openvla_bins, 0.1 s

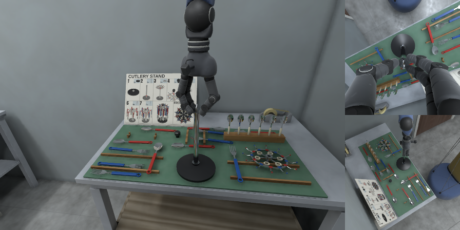R 81 -21 576, 4 90 44, -80 -23 55, 17, tips 0 -20 176, 15 19 177, -15 19 178. Base. Camera 504, -5 -89 -44

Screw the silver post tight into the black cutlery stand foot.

128 128 128 130 161 144 3 128 128 128 128 128 128 128 128 128 128 128 128
